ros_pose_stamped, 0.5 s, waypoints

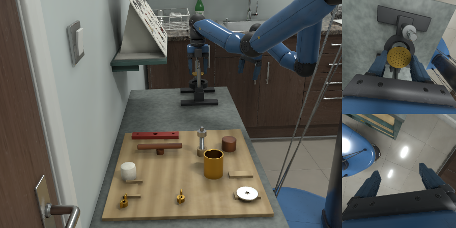R 307 -412 851, 15 1 -99, 72 -69 10, 94. L 537 -183 932, 0 0 -100, -98 -18 0, 56. Base. Camera 340 1360 1408, 19 -89 -40, -98 -19 -4
right_pose: {position: {x: 0.3069, y: -0.4120, z: 0.8513}, orientation: {x: 0.916, y: 0.394, z: 0.073, w: 0.025}}
right_gripper: {position: 0.0940}
left_pose: {position: {x: 0.5373, y: -0.1832, z: 0.9317}, orientation: {x: -0.769, y: 0.639, z: 0.001, w: 0.001}}
left_gripper: {position: 0.0564}
base: {forward: 0.0000, left: 0.0000, turn_left: 0.000}

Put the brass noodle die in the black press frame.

right_pose: {position: {x: 0.3065, y: -0.4117, z: 0.8511}, orientation: {x: 0.916, y: 0.394, z: 0.073, w: 0.025}}
left_pose: {position: {x: 0.5363, y: -0.1828, z: 0.8979}, orientation: {x: -0.769, y: 0.639, z: 0.002, w: 0.001}}
left_gripper: {position: 0.0490}
base: {forward: -0.0001, left: 0.0000, turn_left: 0.000}
